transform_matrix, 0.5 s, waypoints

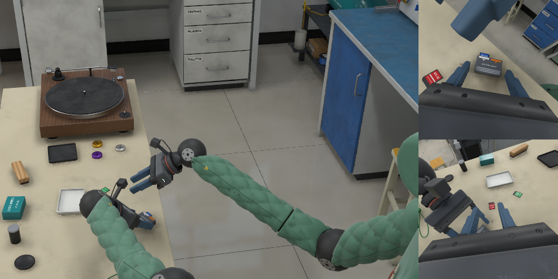R 1019 -276 916, 68 49 -55, 61 -80 4, 42. L 974 -240 823, -15 -73 -67, -98 20 1, 78. Camera -21 914 2109, 46 -70 -55, -83 -56 2
right matrix: 0.419 0.605 0.677 1.019 0.357 -0.795 0.490 -0.276 0.835 0.037 -0.549 0.916; gripper: 0.042
left matrix: -0.130 -0.980 -0.152 0.974 -0.657 0.200 -0.726 -0.240 0.742 0.006 -0.670 0.823; gripper: 0.078

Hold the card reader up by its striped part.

right matrix: 0.419 0.605 0.678 1.019 0.357 -0.796 0.489 -0.276 0.835 0.037 -0.549 0.915
left matrix: -0.134 -0.980 -0.150 0.974 -0.655 0.201 -0.729 -0.240 0.744 0.000 -0.668 0.817; gripper: 0.038
